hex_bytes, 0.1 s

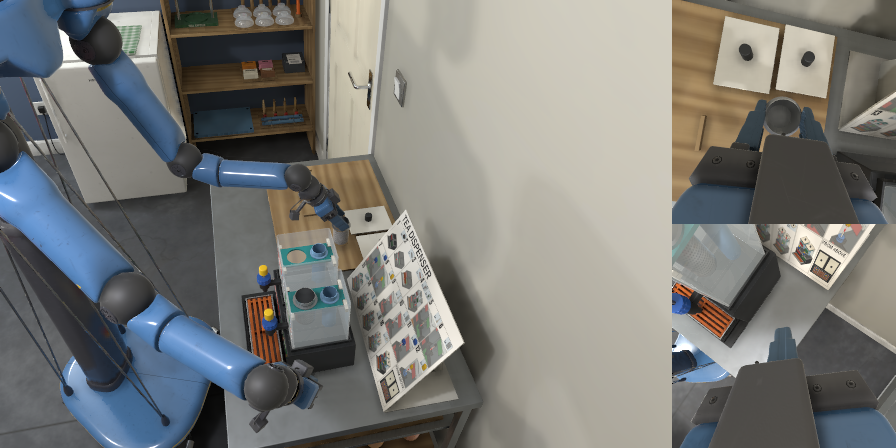R -26 994 538, 31 82 48, 84 0 -54, 0. L 46 1079 1124, 56 82 12, 21 -1 -98, 47. Base. Camera 1194, 2 70 72, 100 -3 0

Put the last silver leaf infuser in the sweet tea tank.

800800800800800800FFA8398656FF8008008008D5800800800
